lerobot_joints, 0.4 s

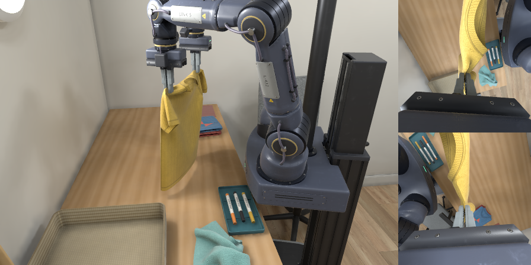R joints -15 14 21 88 -21 91 -44, 385 -104 1196, 0 0 -100, 99 -15 0, 3. L joints -12 16 17 83 -22 91 -69, 425 140 1195, 0 0 -100, -99 15 0, 4. Torso joints 548. Base. Camera 168 987 1473, 17 -88 -44, -98 -18 -2
{"right_j1.pos": -15.3, "right_j2.pos": 13.6, "right_j3.pos": 20.5, "right_j4.pos": 88.5, "right_j5.pos": -21.0, "right_j6.pos": 91.0, "right_j7.pos": -43.7, "right_grip.pos": 3, "left_j1.pos": -12.0, "left_j2.pos": 16.0, "left_j3.pos": 16.5, "left_j4.pos": 83.0, "left_j5.pos": -22.0, "left_j6.pos": 91.3, "left_j7.pos": -68.9, "left_grip.pos": 3, "t1.pos": 548.3, "forward.pos": 0.0, "left.pos": 0.0, "turn_left.pos": 0.0}

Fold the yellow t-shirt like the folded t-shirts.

{"right_j1.pos": -17.8, "right_j2.pos": 14.0, "right_j3.pos": 22.2, "right_j4.pos": 89.6, "right_j5.pos": -20.5, "right_j6.pos": 91.0, "right_j7.pos": -42.1, "right_grip.pos": 1, "left_j1.pos": -10.1, "left_j2.pos": 9.8, "left_j3.pos": 15.6, "left_j4.pos": 88.9, "left_j5.pos": -20.5, "left_j6.pos": 90.6, "left_j7.pos": -68.2, "left_grip.pos": 1, "t1.pos": 548.3, "forward.pos": 18.4, "left.pos": -2.7, "turn_left.pos": -3.1}
